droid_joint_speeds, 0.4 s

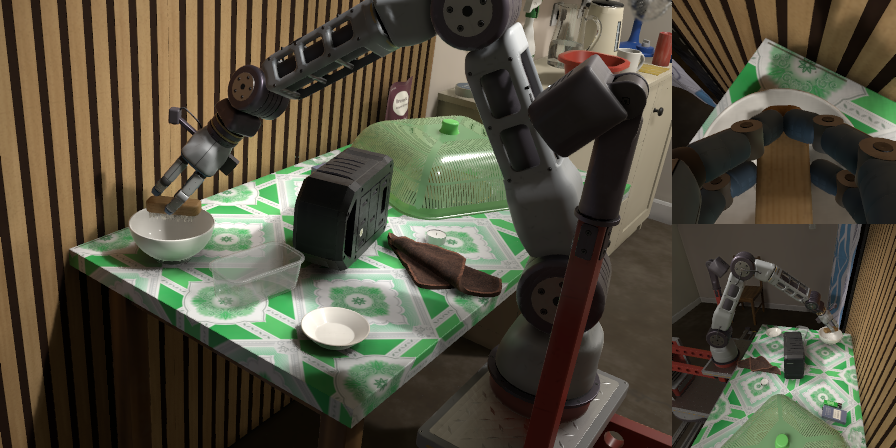R joints -14 22 103 30 21 48, 964 202 869, 53 31 -79, 51 -86 0, 0, tips 18 -7 146, 18 7 145, -18 23 147, -18 -25 147. Torso joints 192. Base. Camera 41 1013 1413, 51 -74 -43, -80 -60 8

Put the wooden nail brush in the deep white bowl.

[-0.02, 0.13, 0.11, 0.30, -0.22, -0.31, 1.00, 0.000, 0.000, 0.000, 0.000, 0.000, 0.000, 0.000, 0.000, 0.000, 0.000, 0.000, 0.000, 0.000, 0.000, 0.000, 0.000]
